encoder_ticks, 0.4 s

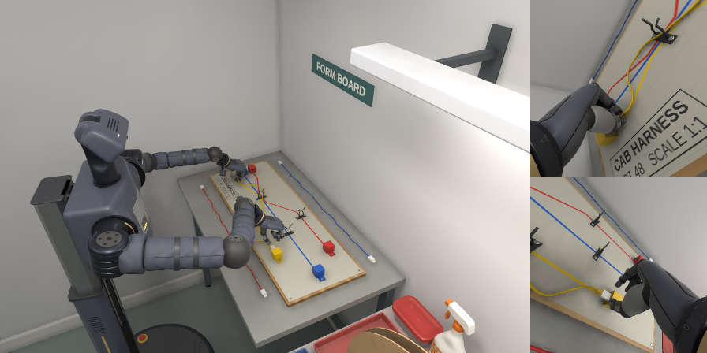R joints 82 5 -104 85 -136 70 -103, 562 70 66, 3 -12 -99, 97 25 0, 14, tips 15 26 124, 15 67 126, 7 43 74, -10 40 66, -22 39 60. L joints -6 59 5 89 42 -51 2, 485 585 15, -1 27 -96, -100 -7 0, 0, tips 16 -39 124, 17 -50 125, 7 -44 67, -10 -40 59, -21 -39 54. Torso joints 732. Base. Camera 371 -1048 1148, 12 81 -57, 98 -18 -4
2977,2110,866,3019,496,2847,880,14,15,26,124,15,67,126,7,43,74,-10,40,66,-22,39,60,1984,2714,2105,3063,2531,1466,2066,0,16,-39,124,17,-50,125,7,-44,67,-10,-40,59,-21,-39,54,732,0,0,2048

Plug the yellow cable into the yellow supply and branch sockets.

2976,2102,866,3011,497,2848,879,14,16,27,124,15,67,126,6,44,73,-10,40,66,-21,39,60,1984,2724,2113,3021,2553,1480,2041,0,17,-58,117,20,-33,117,7,-45,63,-11,-42,57,-21,-41,52,732,0,0,2048
